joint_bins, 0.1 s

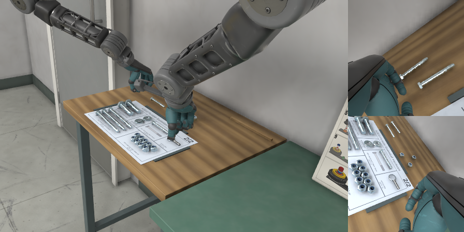R joints 50 80 -123 136 -17 -39 75, 193 -233 98, -8 -5 -99, 81 58 -10, 6, tips 17 32 107, 18 62 108, 6 43 74, -10 40 66. L joints 0 47 -56 113 -12 -58 75, 353 190 32, 0 0 -100, -100 -4 0, 6, tips 17 -32 107, 18 -62 108, 6 -43 74, -10 -40 66. Torso joints 502. Base. Camera -296 -847 568, 55 70 -46, 80 -59 5

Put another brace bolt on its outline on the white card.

128 128 128 128 128 128 128 16 128 128 128 128 128 128 128 128 128 128 128 128 130 119 126 125 125 123 126 16 128 128 128 128 128 128 128 128 128 128 128 128 128 128 128 128
